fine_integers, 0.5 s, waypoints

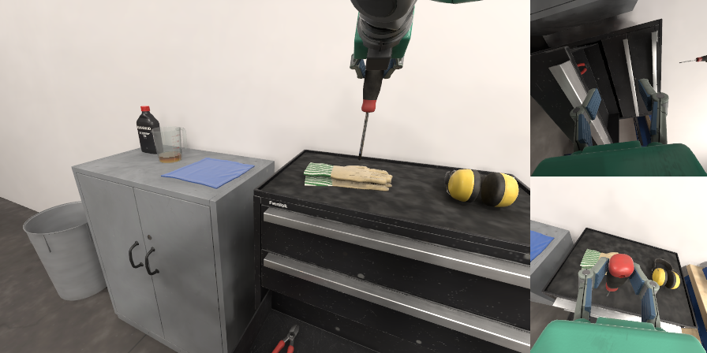R 674 81 759, 90 9 -43, 9 -100 0, 32. L 213 240 219, 100 0 0, 0 0 100, 60. Base. Head 26 21. Camera 125 43 745, 84 41 -37, 44 -90 0
67432,8094,75889,-26137,-1167,-16409,3220,21255,24020,21932,12119,12120,12118,6024,0,0,0,4507,3707

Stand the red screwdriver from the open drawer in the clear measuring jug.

67410,7838,75888,-26140,-1169,-16412,2296,21258,23881,21982,12122,12116,12123,6023,1180,6053,2,4503,3711
